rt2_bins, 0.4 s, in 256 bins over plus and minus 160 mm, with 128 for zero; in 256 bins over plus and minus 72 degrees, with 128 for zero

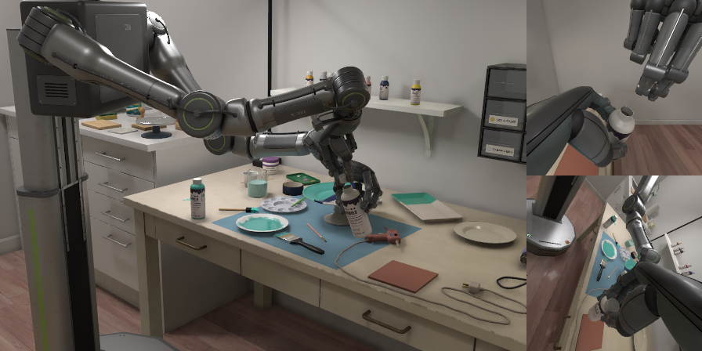R 793 -123 308, 31 13 -94, -63 77 -10, 20, tips 18 36 147, 28 74 149, 8 75 149, -12 51 67, -26 50 61. L 817 -68 212, 10 -66 -74, -94 19 -29, 40, tips 18 -24 148, 27 -82 149, 8 -83 149, -12 -51 66, -26 -50 60. Camera 945 -1460 682, -25 93 -27, 97 26 0

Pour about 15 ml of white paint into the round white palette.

0 128 128 128 128 128 128 244 128 128 128 128 128 128 128 128 128 128 128 128 128 128 128 93 207 137 132 125 136 197 128 128 128 128 128 128 128 128 128 128 128 128 128 128 128
